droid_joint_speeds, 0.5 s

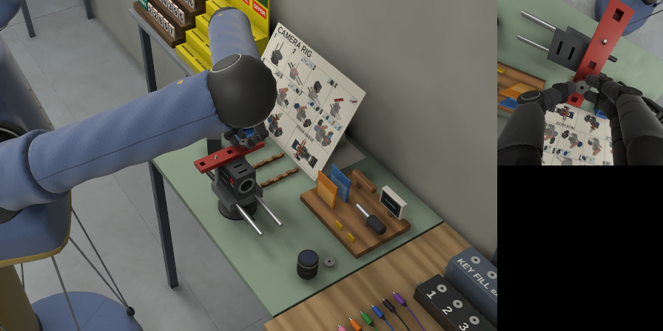R joints 120 18 -110 115 -68 21 54, 636 32 205, 0 1 -100, -67 74 1, 14, tips 0 -18 176, 15 18 178, -15 17 177. Torso joints 627. Base. Camera 406 -1204 1342, 14 70 -70, 98 -20 -1

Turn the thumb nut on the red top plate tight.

[-0.10, 0.03, 0.13, 0.00, -0.14, -0.05, 1.82, 1.00, 0.000, 0.000, 0.000, 0.000, 0.000, 0.000, 0.000, 0.000, 0.000, -0.001, 0.000, 0.000, 0.000]
